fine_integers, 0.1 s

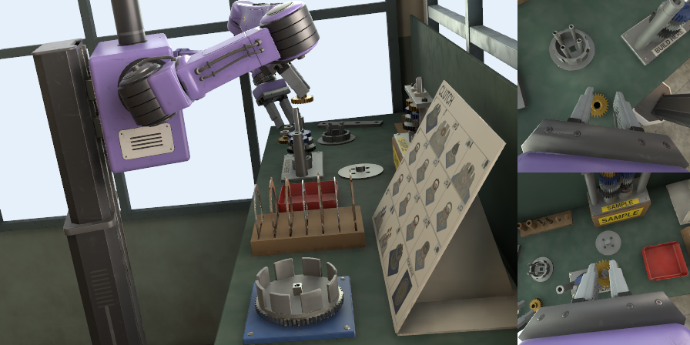R 420 1 1034, 51 -16 -85, -30 -95 0, 23. L 431 317 885, 24 -47 -85, -88 -47 1, 38. Base. Camera 85 -1526 1341, 13 94 -30, 98 -17 -13
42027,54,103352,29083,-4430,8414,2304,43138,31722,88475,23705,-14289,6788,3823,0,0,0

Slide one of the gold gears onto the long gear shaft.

41036,3513,103048,29265,-3919,8478,11,43197,32969,87096,24038,-13886,6915,3823,-3,-1,3
